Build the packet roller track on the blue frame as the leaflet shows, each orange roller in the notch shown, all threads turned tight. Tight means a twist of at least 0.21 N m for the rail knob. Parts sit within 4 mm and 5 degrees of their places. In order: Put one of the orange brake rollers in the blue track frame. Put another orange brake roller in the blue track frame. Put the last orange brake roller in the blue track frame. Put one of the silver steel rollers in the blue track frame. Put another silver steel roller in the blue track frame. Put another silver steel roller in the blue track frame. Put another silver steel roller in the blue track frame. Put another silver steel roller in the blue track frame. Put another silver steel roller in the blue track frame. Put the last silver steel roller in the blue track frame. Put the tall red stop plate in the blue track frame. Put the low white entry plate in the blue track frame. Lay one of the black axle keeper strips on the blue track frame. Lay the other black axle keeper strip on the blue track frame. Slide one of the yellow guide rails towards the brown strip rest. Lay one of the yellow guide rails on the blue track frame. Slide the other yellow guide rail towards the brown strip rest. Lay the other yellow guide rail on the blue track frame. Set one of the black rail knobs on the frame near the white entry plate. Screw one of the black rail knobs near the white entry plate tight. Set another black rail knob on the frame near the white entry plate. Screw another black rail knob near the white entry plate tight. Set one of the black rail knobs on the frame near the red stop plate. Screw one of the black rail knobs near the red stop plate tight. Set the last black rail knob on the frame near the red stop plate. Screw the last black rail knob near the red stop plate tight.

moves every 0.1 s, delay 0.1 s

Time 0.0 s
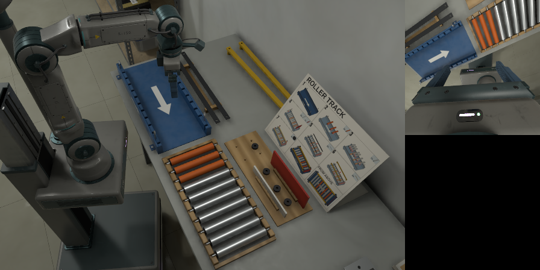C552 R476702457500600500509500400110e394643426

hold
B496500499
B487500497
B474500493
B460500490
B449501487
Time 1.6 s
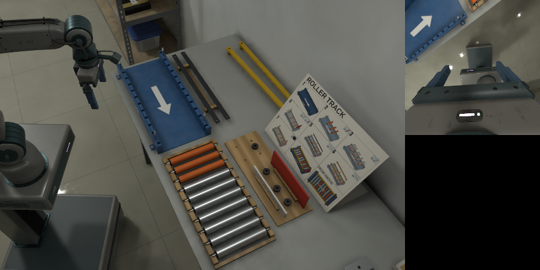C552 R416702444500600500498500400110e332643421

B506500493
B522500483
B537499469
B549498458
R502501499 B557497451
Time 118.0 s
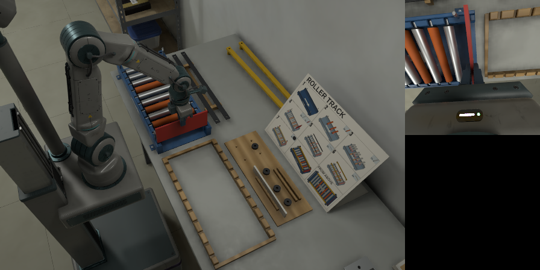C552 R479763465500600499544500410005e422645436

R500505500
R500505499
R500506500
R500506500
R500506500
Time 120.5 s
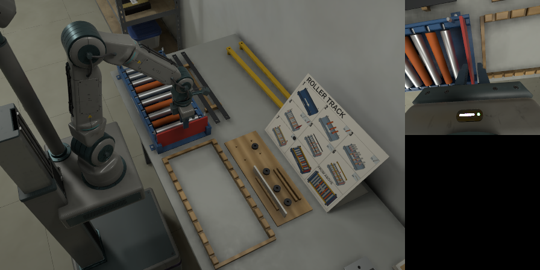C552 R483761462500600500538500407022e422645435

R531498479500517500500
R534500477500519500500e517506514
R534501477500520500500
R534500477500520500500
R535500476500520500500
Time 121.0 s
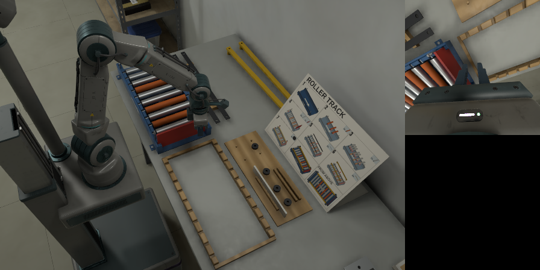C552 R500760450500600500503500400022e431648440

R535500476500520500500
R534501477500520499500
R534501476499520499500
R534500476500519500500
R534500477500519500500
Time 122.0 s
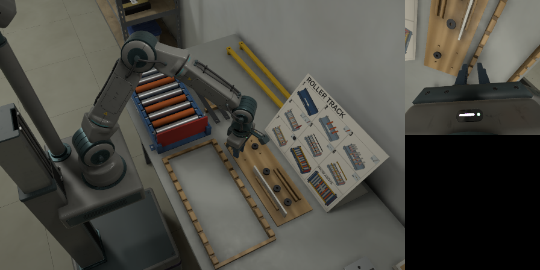C552 R533761427500600499440499420022e456660447

R534500476500519499500
R534500477500519499500
R533500478500519499500
R530501479500518500500
R524500483500514500500
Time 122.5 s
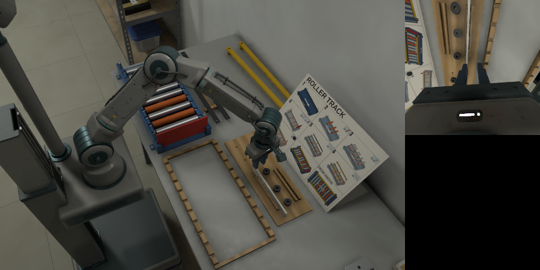C552 R550761415500600499417500445022e471671445

R516500489500509500500e514515498
R509500494500505499500
R505500497499503499500
hold
R501500500500500500500
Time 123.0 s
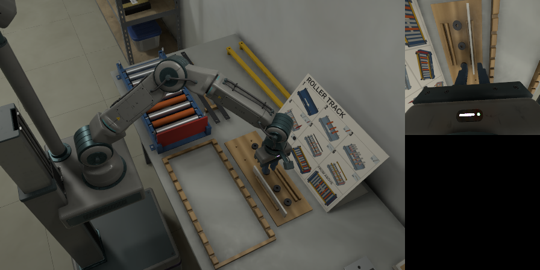C552 R557761411500600499410500456022e478677443

hold
hold
hold
R501507496
R504515491
R507528486
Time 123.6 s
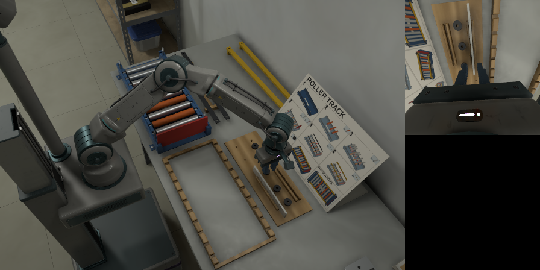C552 R557762411500600499410500456022e478678443

R508536485
R506540488
R504537493
R501530497
R500523499
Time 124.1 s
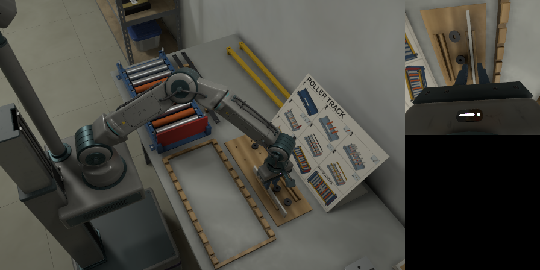C552 R560779404500600499410499456022e486686440

R500513500
hold
hold
R500499500500500500478
hold
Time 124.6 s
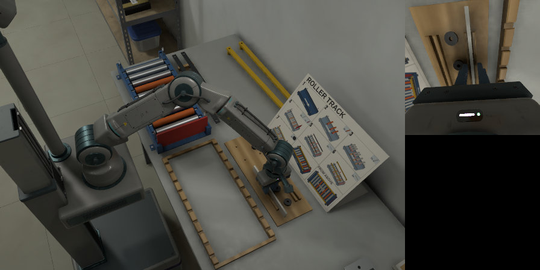C552 R560785404500600499410500456022e487689440

hold
hold
hold
hold
R499492500
R499482500
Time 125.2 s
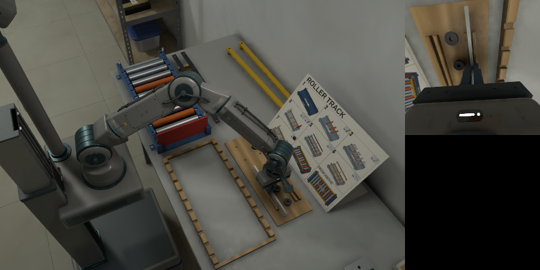C552 R560785404500600499410500456005e487689440

R500467500
R500457500
R496452504500499500500
R491454511500498500500e482478508
R483463521500495500500
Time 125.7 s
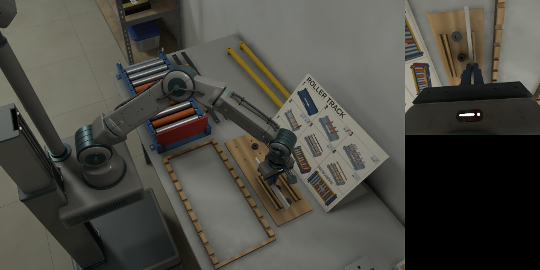C552 R559766405501600499411500455005e480679440

R477475530500492501500
R470487538500490501500
R466494543500489500500
R464499546500488500500
R464499546500488500500
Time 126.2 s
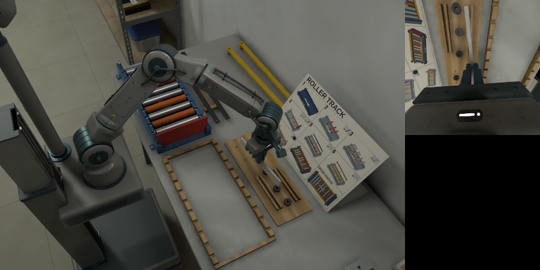C552 R547757421501600499417500443005e468669447

R464500546500488501500
R464500546500489501500
R464500546500489501500e467486511
R464500546500488500500
R463500546500488500500
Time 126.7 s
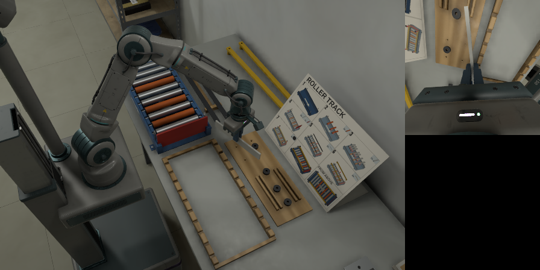C552 R529757444500600499431500428005e450659453

R463499545500488500500
R464499546500488501500
R465500546500488501500
R464500546500488501500
R464500546501488500500
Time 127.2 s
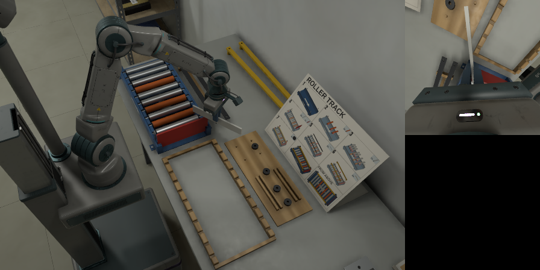C552 R511757468501600499448499415005e435653455

R464500546501488500500
R464500546500489500500
R464500546500489500500e482500509
R463499546500488500500
R463499546500488501500
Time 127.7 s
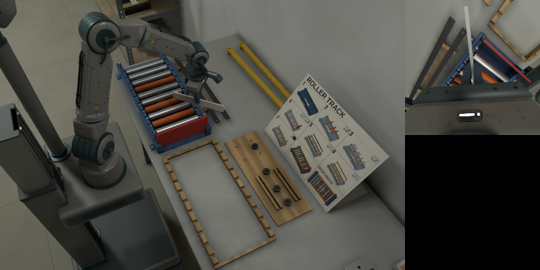C552 R493757491501600499467500406005e426651457

R464500546500488501500
R464500546501488500500
R464500546501488500500
R464500546500488500500
R464500546500488500500
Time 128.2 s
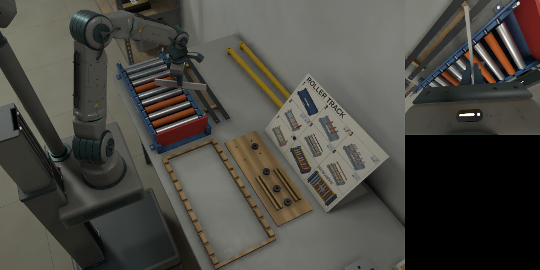C552 R474757515501600500487500401005e419653462

R464500546500488500500
R464499545501488500500
R464500546501488501500
R464500546500488501500e487514523
R464500546500489500500
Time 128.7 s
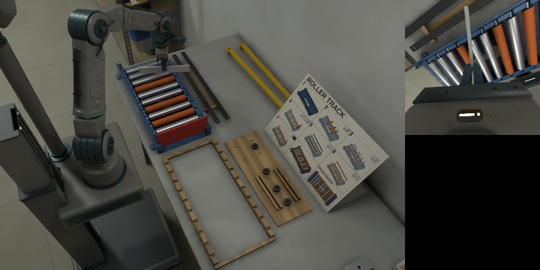C552 R456757539501600500509500400005e414658472

R463500546500489500500
R463500545501488500500
R465500545501488500500
R464500545501488500500
R466501543500489500500
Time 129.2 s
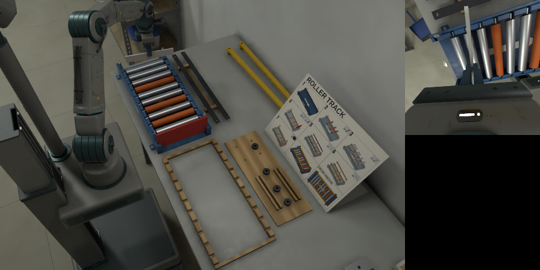C552 R437757562501600500529500404005e408667485

R472505536500491500500
R478511528500493500500
R486522518501495500500
R493530509
R498529503
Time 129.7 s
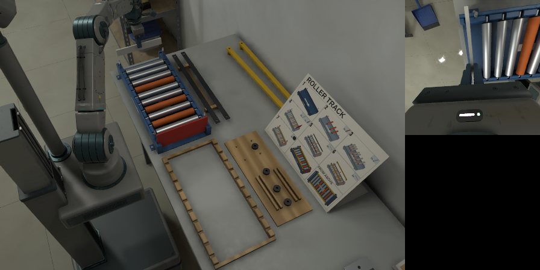C552 R424764580501600500544499410005e405681497

R500521500
R500512500
R500505500
hold
R501500499
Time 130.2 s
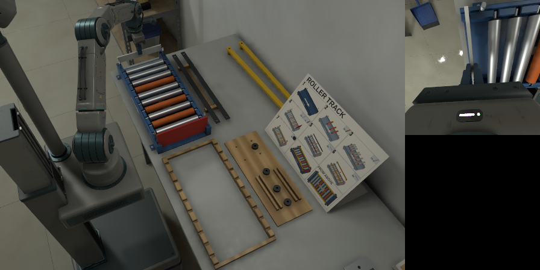C552 R424772580501600500544500410005e405683499

hold
hold
hold
R500501500
R500503500
R500505500
